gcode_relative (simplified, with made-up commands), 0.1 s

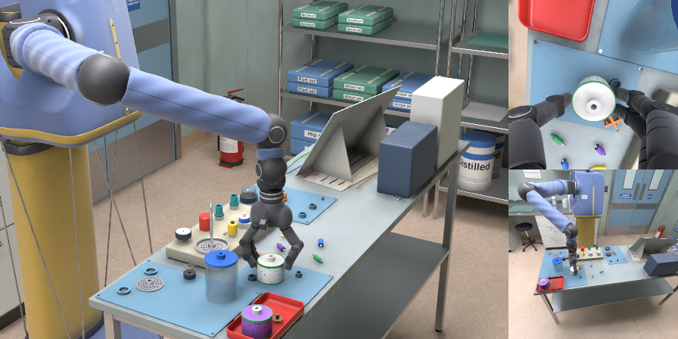R 861 -230 19, 0 0 -100, -98 -17 0, 69, tips 0 -46 174, 15 45 177, -15 45 177. Base. Camera 1766 -1876 1052, -46 80 -38, 87 50 0

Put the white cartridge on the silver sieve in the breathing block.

G91 G1 X0.0 Y0.0 Z0.0 A0.0 B0.0 C0.0 S61.2
M100 (thumb) 0.0 -0.4 1.0
M100 (index) 0.0 -1.5 -2.3
M100 (middle) 0.0 -1.0 -1.4
